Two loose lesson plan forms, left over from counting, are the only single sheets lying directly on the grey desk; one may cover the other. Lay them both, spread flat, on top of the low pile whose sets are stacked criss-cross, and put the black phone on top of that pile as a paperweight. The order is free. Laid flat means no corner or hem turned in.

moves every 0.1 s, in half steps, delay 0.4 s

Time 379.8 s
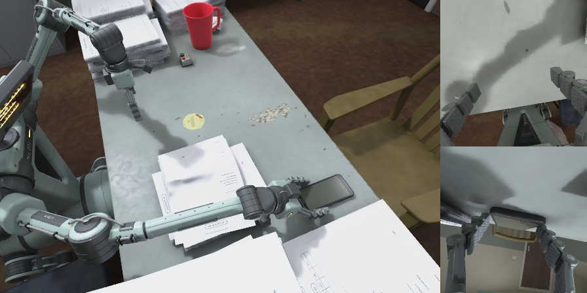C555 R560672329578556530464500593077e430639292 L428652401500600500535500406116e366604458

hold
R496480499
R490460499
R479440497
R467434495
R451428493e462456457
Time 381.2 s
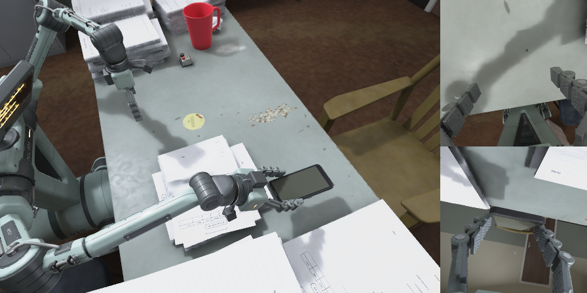C555 R535651325579555528466501594076e412623274 L428652401500600500535500406116e366605458

R397504484
R397504484e449572438
R403508483e462590447
R419522487500502502500e482606460
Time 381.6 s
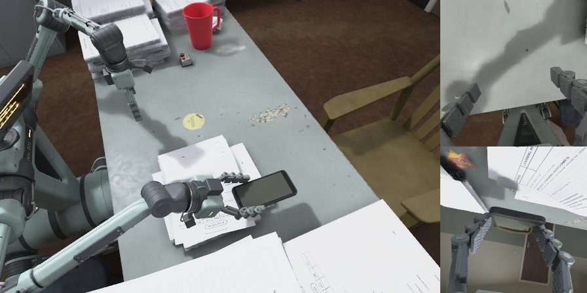C555 R512651321579555528466500594076e396623257 L428652401500600500535500406116e366605458

R440536492
R465544495
R481544497
R490538497
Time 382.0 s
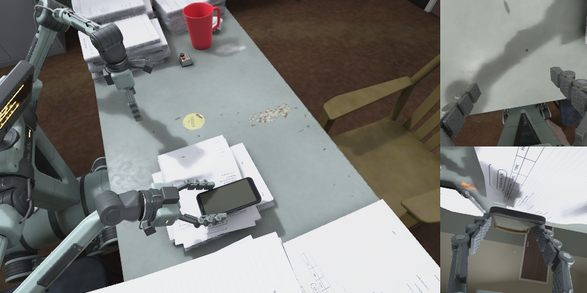C555 R490652317579555528467500594076e384639244 L428652401500600500535500406116e366605458

R496528499
R500514498
R500504498
hold
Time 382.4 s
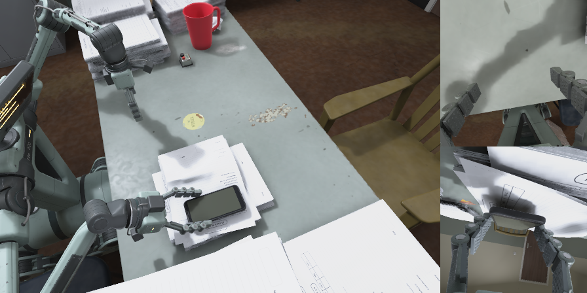C555 R482661316579555527468499595076e387665241 L428652401500600500535500406116e366605458

hold
hold
R500500500500500500511
hold
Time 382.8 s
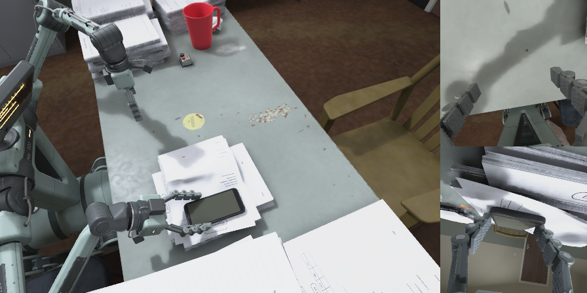C555 R482664316579556527468500595076e388673242 L428652401500600500535500406116e366605458

hold
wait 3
R498494500
R494476499
R487452496498500502508
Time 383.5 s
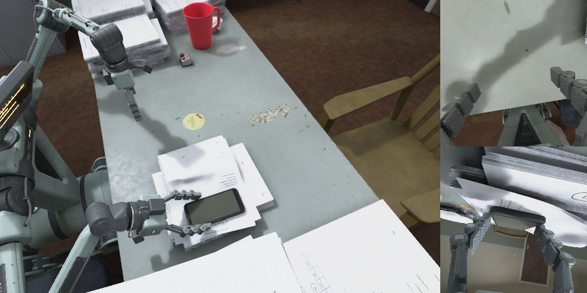C555 R482664316579556527468500595082e388673242 L428652401500600500535500406116e366605458

R481432491495500509500
R474422487494500515509
R470420488495500519500
R472430490495498519505
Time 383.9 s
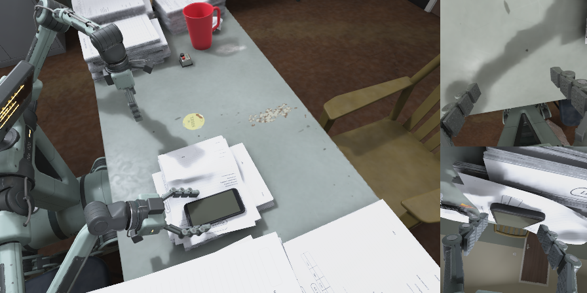C555 R481662316579556527468500595087e388670242 L428652401500600500535500406116e366605458

R479446493494498515500
R485464496497500508500
R494484499499500504500
hold
